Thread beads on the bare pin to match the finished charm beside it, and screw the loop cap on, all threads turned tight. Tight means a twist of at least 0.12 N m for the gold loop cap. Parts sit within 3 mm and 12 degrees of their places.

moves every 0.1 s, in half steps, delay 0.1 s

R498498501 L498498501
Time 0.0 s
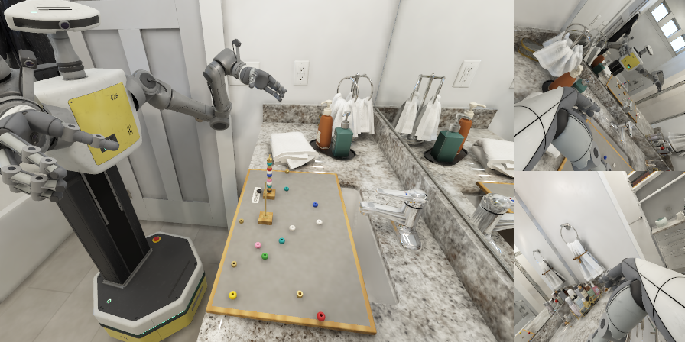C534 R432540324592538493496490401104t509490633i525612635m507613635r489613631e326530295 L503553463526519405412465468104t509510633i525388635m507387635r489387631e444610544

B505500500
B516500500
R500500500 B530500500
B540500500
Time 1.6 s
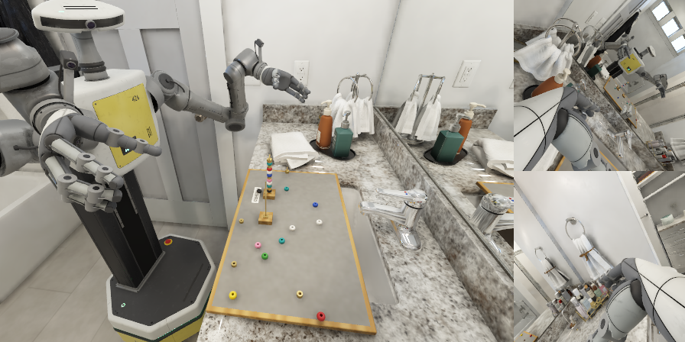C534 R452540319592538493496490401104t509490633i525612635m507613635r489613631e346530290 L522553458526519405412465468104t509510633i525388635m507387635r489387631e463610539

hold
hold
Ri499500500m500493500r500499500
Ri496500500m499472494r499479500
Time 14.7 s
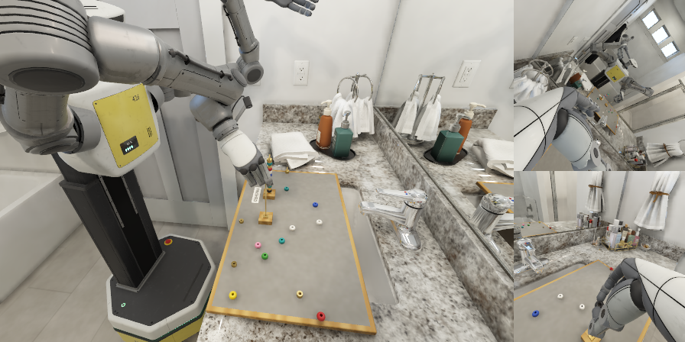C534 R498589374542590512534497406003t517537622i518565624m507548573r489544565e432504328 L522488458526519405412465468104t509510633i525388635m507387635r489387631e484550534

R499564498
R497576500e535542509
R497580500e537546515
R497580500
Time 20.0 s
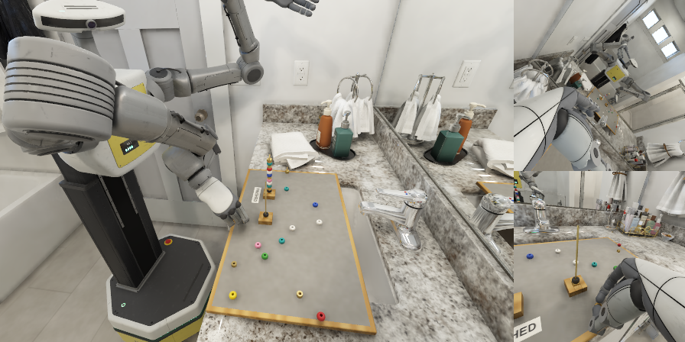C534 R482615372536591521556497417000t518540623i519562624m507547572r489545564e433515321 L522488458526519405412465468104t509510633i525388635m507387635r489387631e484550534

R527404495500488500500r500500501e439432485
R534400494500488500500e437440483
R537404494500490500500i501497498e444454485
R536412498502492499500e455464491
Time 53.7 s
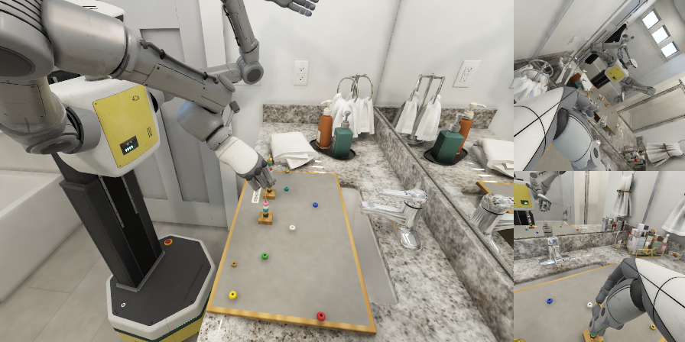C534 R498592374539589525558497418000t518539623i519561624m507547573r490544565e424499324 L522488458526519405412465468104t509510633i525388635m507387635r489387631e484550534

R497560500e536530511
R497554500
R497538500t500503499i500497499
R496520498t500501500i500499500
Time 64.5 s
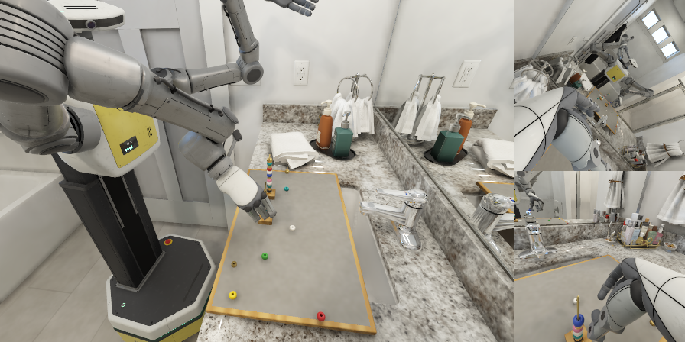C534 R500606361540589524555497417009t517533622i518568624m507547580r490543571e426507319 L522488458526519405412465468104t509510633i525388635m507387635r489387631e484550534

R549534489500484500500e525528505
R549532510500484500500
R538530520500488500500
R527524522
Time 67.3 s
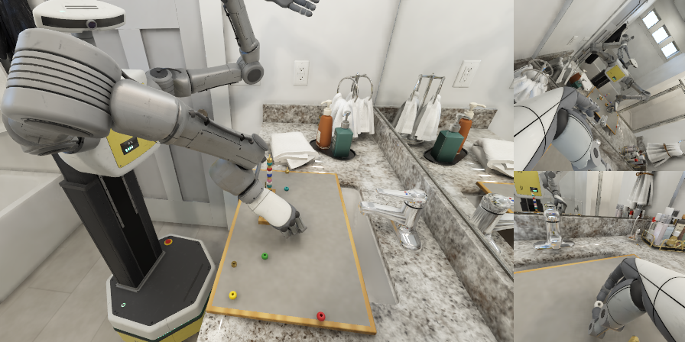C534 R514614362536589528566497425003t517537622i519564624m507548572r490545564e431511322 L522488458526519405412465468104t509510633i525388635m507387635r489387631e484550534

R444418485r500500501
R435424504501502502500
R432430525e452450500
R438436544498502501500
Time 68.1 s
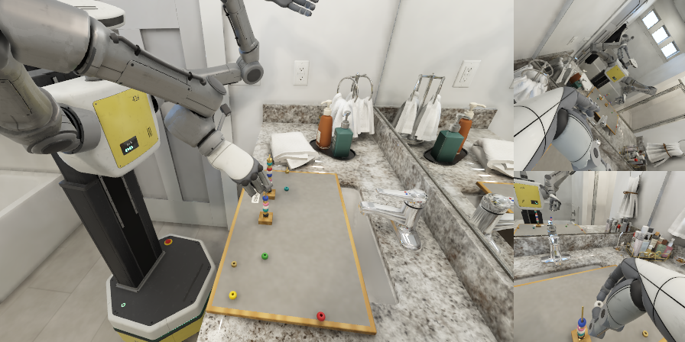C534 R494588370536589527564497423003t517537622i519564624m507547573r490545565e415493322 L522488459526519405412465468104t509510633i525388635m507387635r489387631e484550534

Rt500503499i500497499
Rt500503499m500500501
R497498500t500503499r500500501
Rt500503499
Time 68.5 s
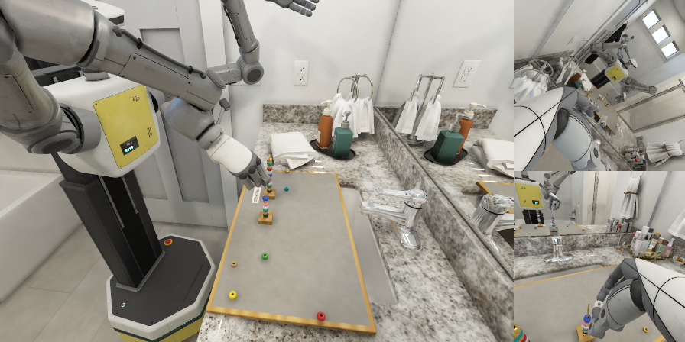C534 R494587372536589527564498423003t517537622i519564624m507547573r490545564e415493322 L522488458526519405412465468104t509510633i525388635m507387635r489387631e484550534

hold
hold
R498498501
hold
hold
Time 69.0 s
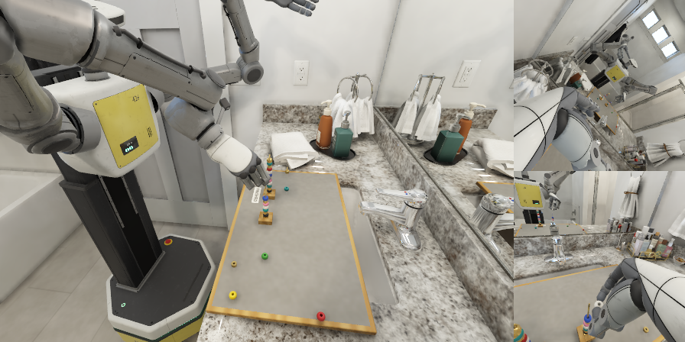C534 R494587372536589527564498423003t517537622i519564624m507547573r490545565e415493323 L522488458526519405412465468104t509510633i525388635m507387635r489387631e484550534

hold
R507500505
R518502508
R519502510
R515502508
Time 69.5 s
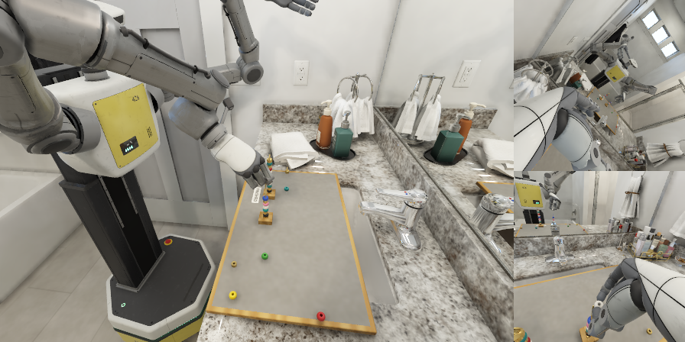C534 R497587373536589527564498423003t517537622i519564624m507547573r490545565e418493324 L522488458526519405412465468104t509510633i525388635m507387635r489387631e484550534

R508502503
R500504500
R497508500
R497514500
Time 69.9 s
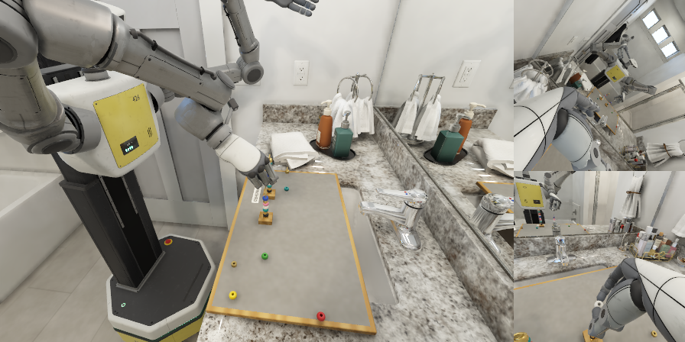C534 R498588374536589527564498423003t517537622i519564624m507547573r490545565e420494325 L522488458526519405412465468104t509510633i525388635m507387635r489387631e484550534

R497528500e522512507
R499544498e529520509
R497550500
R497546500t500502499i500497499
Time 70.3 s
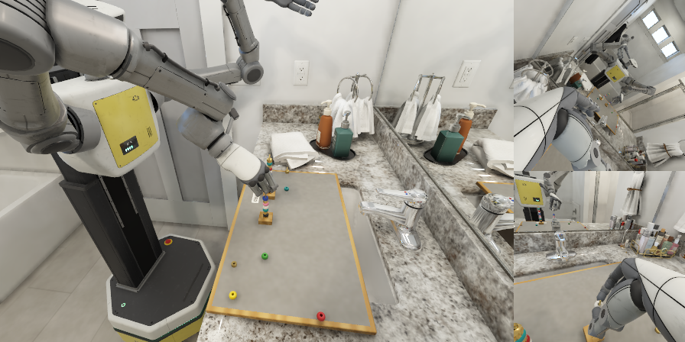C534 R498597374536589527564498423003t517537622i519564624m507547573r490545565e425498326 L522488458526519405412465468104t509510633i525388635m507387635r489387631e484550534

R497526500t500501500i500499500
R496510498t500499500i500501500
R496500498
Rt500499500i500501500
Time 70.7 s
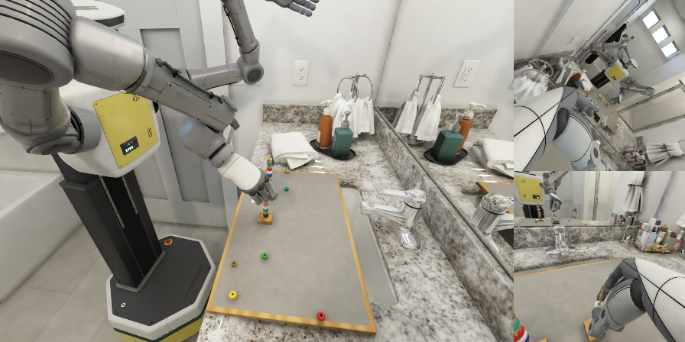C534 R498600374536589528564498423005t517536622i518566624m507547573r490545565e427500326 L522488458526519405412465468104t509510633i525388635m507387635r489387631e484550534

Rt500499500i500501500
Rt500497500i500503500
Rm500500502r500500502
R496498495m500500504r500499504
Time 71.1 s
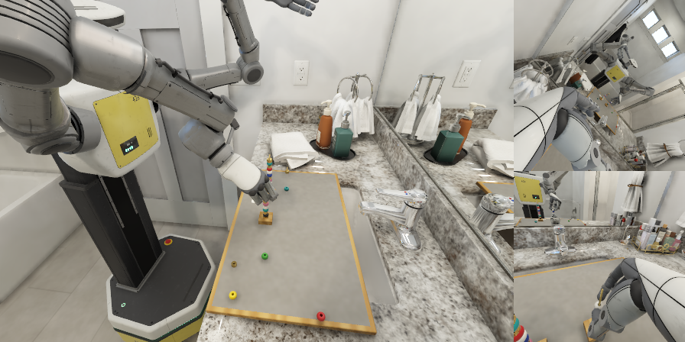C534 R498600374536589527564498423008t517533622i518568624m507547574r490544566e427500326 L522488458526519405412465468104t509510633i525388635m507387635r489387631e484550534

R490496479500502500500m500500505r500499504
R484496458m500500504r500499503
R486502430502506499500r500500502e464506459
R493508410502510499500m499500502
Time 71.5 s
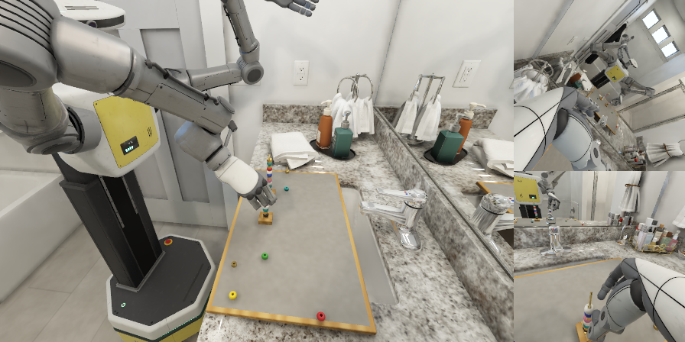C534 R496600366537589527563498422009t517533622i518569624m507547579r490543570e422500321 L522488459526519405412465468104t509510633i525388635m507387635r489387631e484550534

R505516403500512500500
R519522403499510498500m500500501r500500501
R530526407499510498500e492528473
R537528412500510497500e500532479
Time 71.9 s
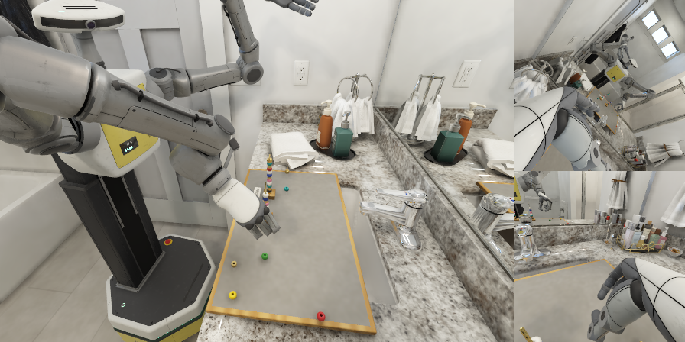C534 R500605346539589524557498418009t517533622i518569624m507547580r490543571e416505312 L522488458526519405412465468104t509510633i525388635m507387635r489387631e484550534

R542526415500510497500e499544472
R544526414500510500500e502550472
R544524411500510500500e507542481
R541522411500508497500e509532489
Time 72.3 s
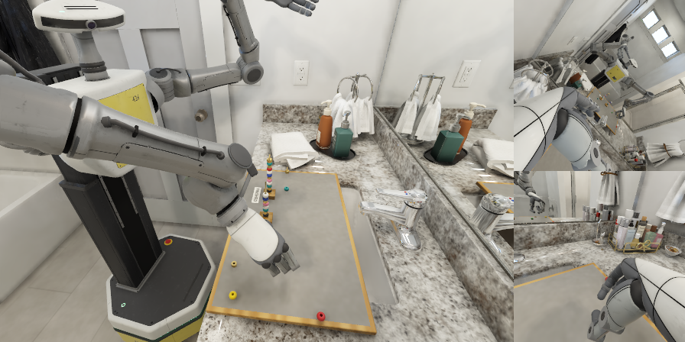C534 R509611327540589522551498414009t517533622i518569624m507547580r490544571e415513307 L522488458526519405412465468104t509510633i525388635m507387635r489387631e484550534

R538520413500508497500
R535518419500508497500e509534489
R528514438499506498500e508542485
R518514457499504498500
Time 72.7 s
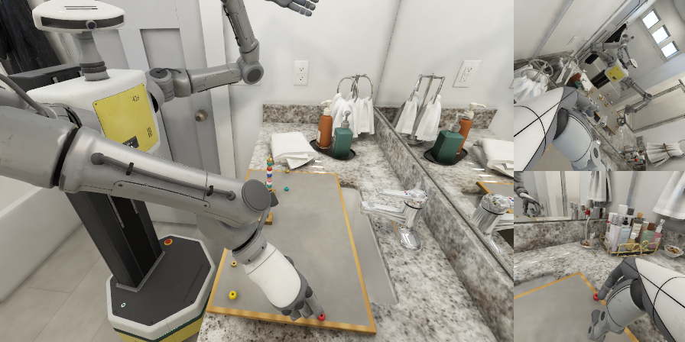C534 R517615310542589520547498411009t517533622i518569624m507547580r490544571e416520304 L522488458526519405412465468104t509510633i525388635m507387635r489387631e484550534

R508508479
hold
hold
hold
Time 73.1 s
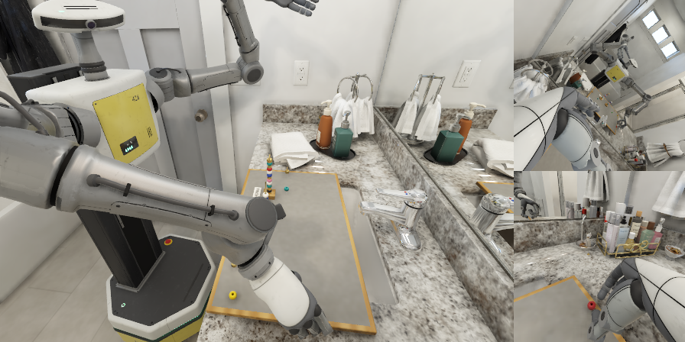C534 R518616308543588519546497411009t517533622i518569624m507547580r490544571e416522304 L522488458526519405412465468104t509510633i525388635m507387635r489387631e484550534

hold
hold
R508502501
R518506500
R520512498
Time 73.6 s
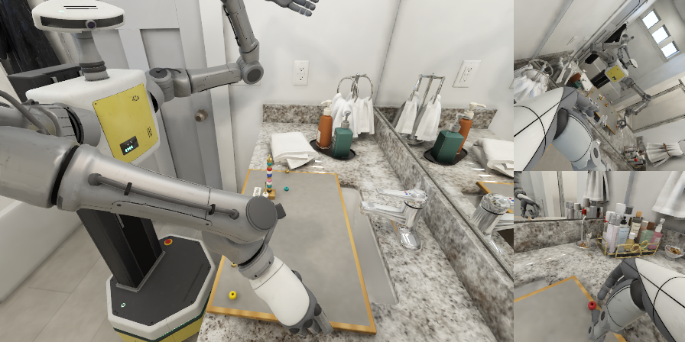C534 R520617308543588519546497411009t517533622i518569624m507547580r490544571e418523304 L522488458526519405412465468104t509510633i525388635m507387635r489387631e484550534

R516516497
R508518501
R501518502t500502500i500497499
R497516500t501505500i500494499
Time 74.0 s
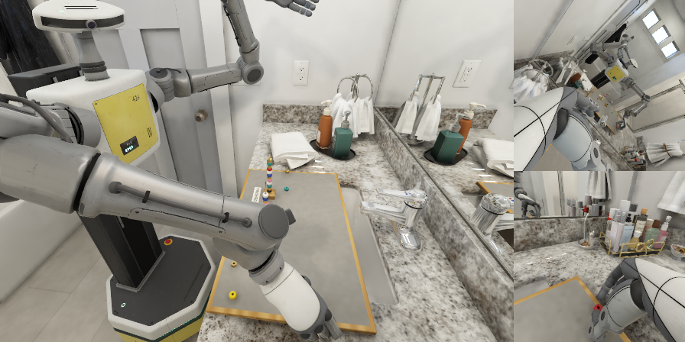C534 R523621307543588519546497411009t517533622i518569624m507547580r490544571e421526305 L522488458526519405412465468104t509510633i525388635m507387635r489387631e484550534

R497510500
Rt501505500i501495500
Rt500501500i500499500
Rt500503499i500497498m500500497r500500497
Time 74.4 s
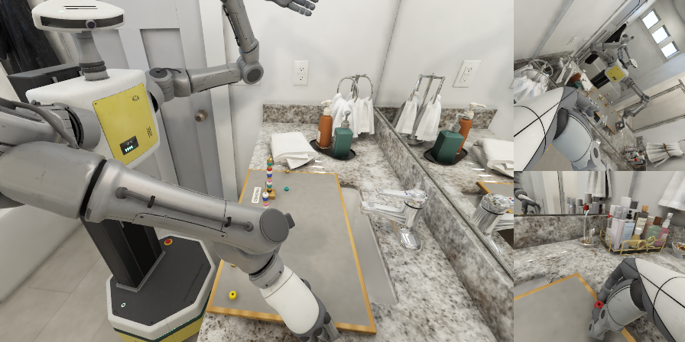C534 R523622307543588519546497411003t517536622i519564624m507547580r490544571e421527305 L522488458526519405412465468104t509510633i525388635m507387635r489387631e484550534

hold
Rt501504499i501496498m500500496r500500497
Rm500500497r500500497
R497500500m500500497r500500497
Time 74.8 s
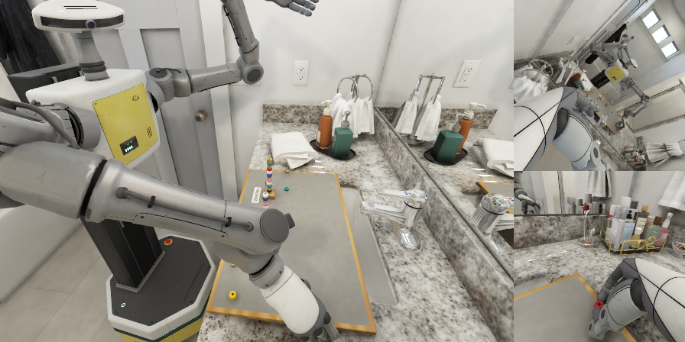C534 R523622307543588519546497411003t517536622i519564623m507547576r490544568e421527305 L522488458526519405412465468104t509510633i525388635m507387635r489387631e484550534

R495490507m500500497r500500497
R490478519
R482460540500498500500i500497499m500501498r500501498
R474450558500496500500m500500499r500501500
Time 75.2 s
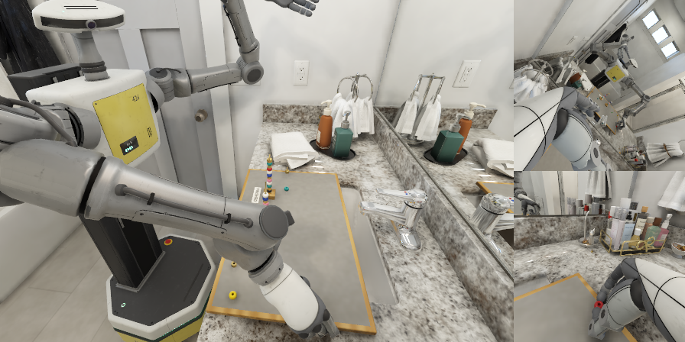C534 R522620310543588519546497411003t517536622i519564623m507547573r490544565e420524305 L522488458526519405412465468104t509510633i525388635m507387635r489387631e484550534

R465444573500494500500
R461446580500494500500m500500501e488460511
R458450582500494500500e491460514
R453454583501494502500e491464514
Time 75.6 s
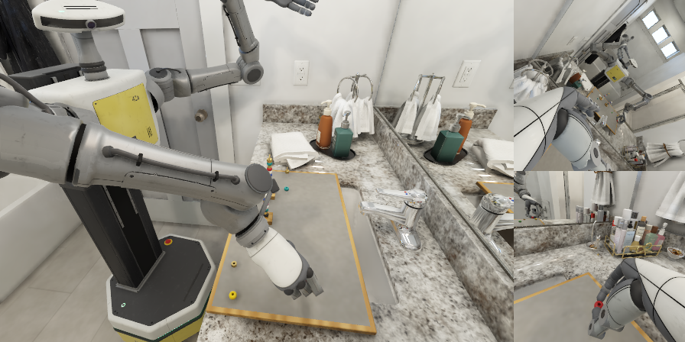C534 R515609325543588521549497413003t517536622i519564623m507547573r490545565e416515306 L522488458526519405412465468104t509510633i525388635m507387635r489387631e484550534

R449458585501494502500
R446462584501492502500
R449462585500492500500m500500499r500500499
R453460586500494500500t500504499
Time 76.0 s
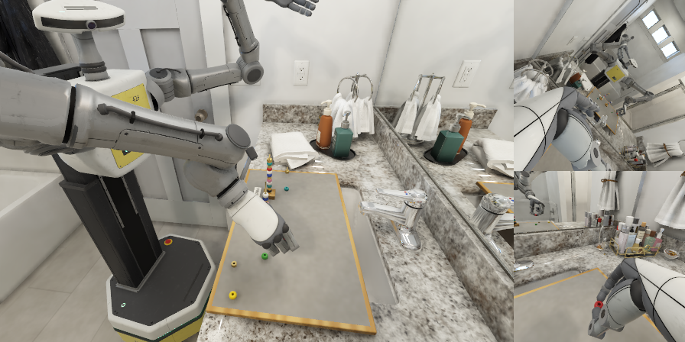C534 R505601342542588523553497415003t517536622i519564623m507548573r490545565e413509308 L522488458526519405412465468104t509510633i525388635m507387635r489387631e484550534

R457458588500494503500e512462532
R460458588500494503500
R464458587
R469462580501496502500
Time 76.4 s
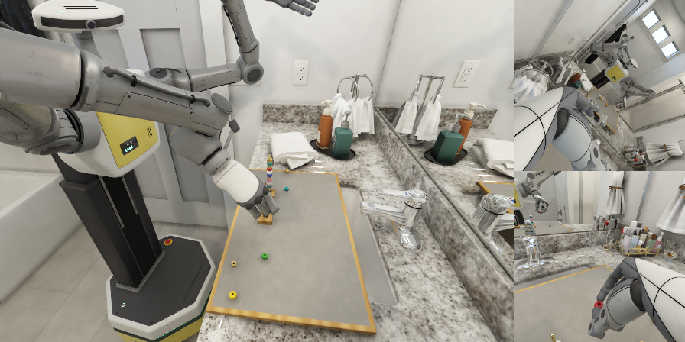C534 R497592360541588524556497417003t517537622i519564623m507548572r490545564e416501315 L522488458526519405412465468104t509510633i525388635m507387635r489387631e484550534

R479468564
R489480545
R496490522500498500500t500503499
hold
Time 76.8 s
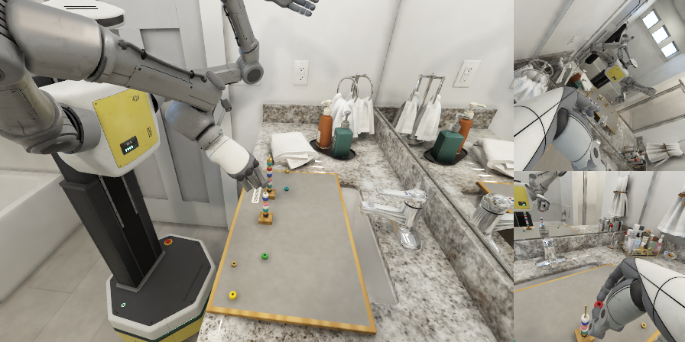C534 R493587372540588525557497418003t517537622i519564623m507548572r490545564e418498320 L522488458526519405412465468104t509510633i525388635m507387635r489387631e484550534

Ri500497499m500500501r500500501
hold
hold
hold
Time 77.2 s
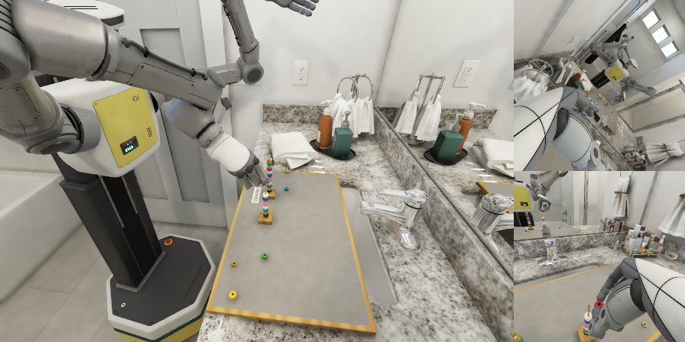C534 R494587372540588525558497418003t517537622i519564623m507548573r490545565e418498320 L522488458526519405412465468104t509510633i525388635m507387635r489387631e484550534

R507500505
R518500508
R521500508
R517502507
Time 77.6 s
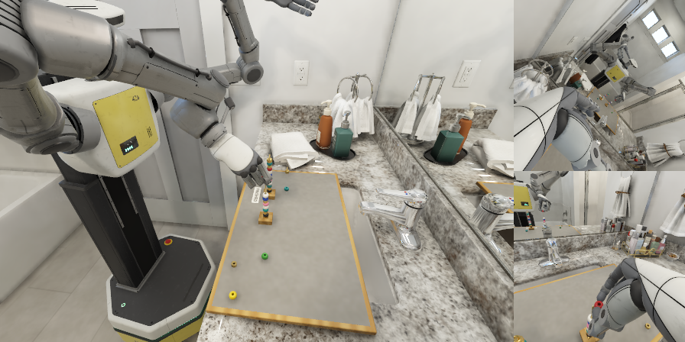C534 R497587373540588525558497418003t517537622i519564623m507548573r490545565e421498322 L522488458526519405412465468104t509510633i525388635m507387635r489387631e484550534

R508502503
R501502502
R497506500e508502506
R496514498e511504506
